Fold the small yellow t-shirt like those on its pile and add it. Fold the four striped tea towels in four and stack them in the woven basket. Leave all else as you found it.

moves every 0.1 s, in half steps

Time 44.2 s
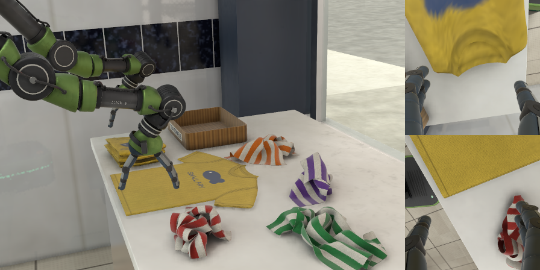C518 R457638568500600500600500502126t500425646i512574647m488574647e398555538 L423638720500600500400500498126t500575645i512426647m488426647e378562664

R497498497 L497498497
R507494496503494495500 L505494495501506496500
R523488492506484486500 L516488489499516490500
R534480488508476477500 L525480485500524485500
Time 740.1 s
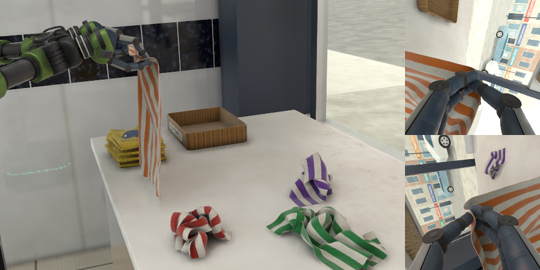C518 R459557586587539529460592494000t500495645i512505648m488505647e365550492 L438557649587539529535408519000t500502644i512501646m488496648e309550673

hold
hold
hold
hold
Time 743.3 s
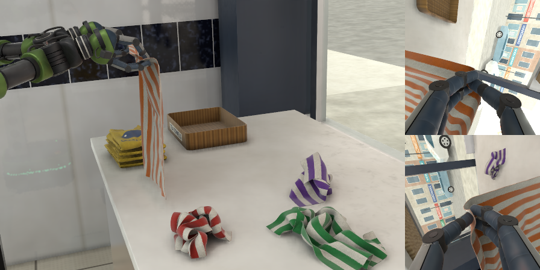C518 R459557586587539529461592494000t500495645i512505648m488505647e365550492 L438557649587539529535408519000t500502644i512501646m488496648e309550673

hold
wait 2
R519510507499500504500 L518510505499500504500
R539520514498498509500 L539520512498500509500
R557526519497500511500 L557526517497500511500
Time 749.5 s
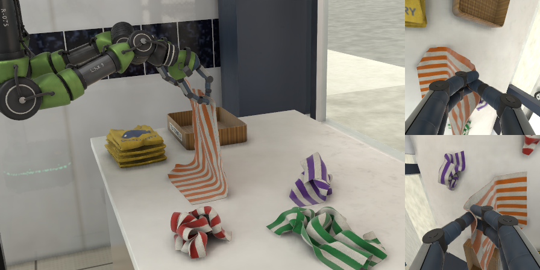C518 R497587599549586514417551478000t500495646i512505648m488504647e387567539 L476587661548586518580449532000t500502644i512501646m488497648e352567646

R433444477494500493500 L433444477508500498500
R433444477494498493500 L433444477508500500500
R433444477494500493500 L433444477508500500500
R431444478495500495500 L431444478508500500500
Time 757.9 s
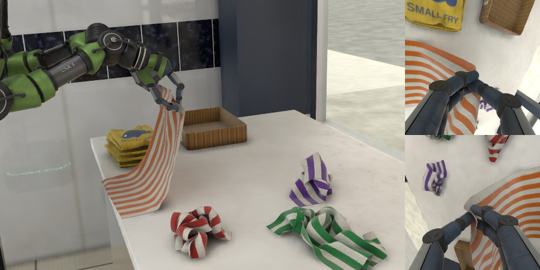C518 R477590591543590511412544484000t500495646i512505648m488504647e374565527 L457590654541590517580456540000t500502644i512501646m488497648e336565648

hold
hold
hold
hold
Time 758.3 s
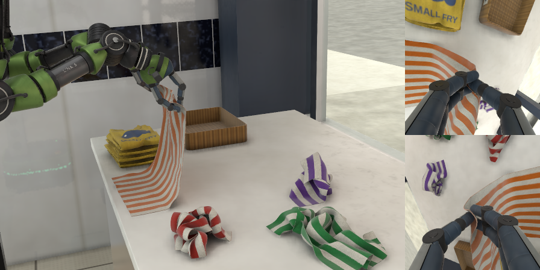C518 R478590591543590511412544484000t500495646i512505648m488504647e374565528 L457590654541590517580456540000t500502644i512501646m488497648e336565648

hold
R500506500e501508502 L500506500e502508499
R500520500e501520502 L500520500e502520499
R500540500e500538500 L500540500e500538500
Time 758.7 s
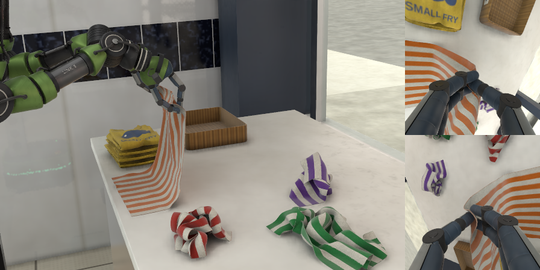C518 R478592591543590511412544484000t500495646i512505648m488504647e374566528 L457592654541590517580456540000t500502644i512501646m488497648e336566648

R498556501e500550500 L498556501e498550501
R498568499e498556499 L498568499e498556501
R498566499e498558499 L498566499e498558501
R498562499e500558500 L498562499e500558500
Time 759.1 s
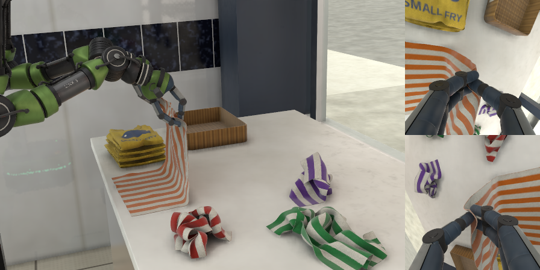C518 R478602591543590511412544484000t500495646i512505648m488504647e374574527 L457602654541590517580456540000t500502644i512501646m488497648e336574648

R498556501e500558500 L498556499e500558500
R498554501e500558500 L498556501e500558500
R498550501e501558502 L498550501e502558499
R498540501e502556501 L498540501e504556499
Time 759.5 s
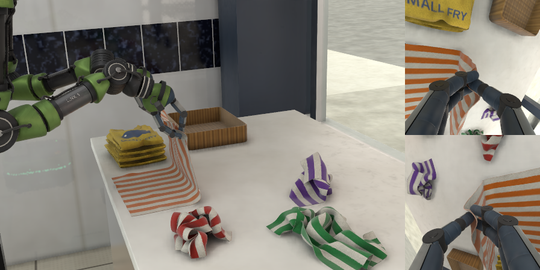C518 R478611592543590511412544484000t500495646i512505648m488504647e374583527 L457611654541590517580456540000t500502644i512501646m488497648e336583648

hold
hold
hold
hold
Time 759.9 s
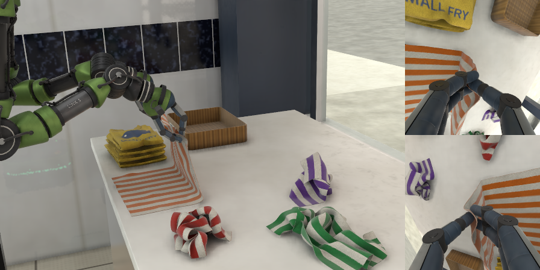C518 R478613592543590511412544484000t500495646i512505648m488504647e374587528 L457613654541590517580456540000t500502644i512501646m488497648e336587648

hold
R518500505499500502500 L519500507499500502500
R539500514498498507500 L537500514497502505500
R558500521498498509500 L556502522496502507500
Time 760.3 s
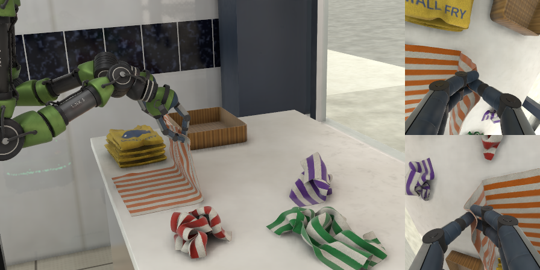C518 R481613593541590510411543483000t500495646i512505648m488504647e376588530 L460613655540590516581457540000t500502644i512501646m488497648e339588647

R565502525499498511500 L563502526494502510500
R566502527499498511500 L566502527494502510500
R565502525497498511500 L566500527494502510500
R565500525497498511500 L563500526496502509500
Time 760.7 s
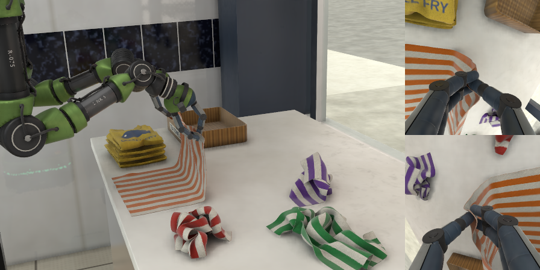C518 R492613597536593510409537482000t500495646i512505648m488504647e386589538 L471614659535593513584463541000t500502644i512501646m488497648e351589646

R563498526497498511500 L563498526496502509500
R564498528499498511500 L561500526496502509500
R566500527499498511500 L563500526494502510500
R565500525498498509500 L564500528494502510500
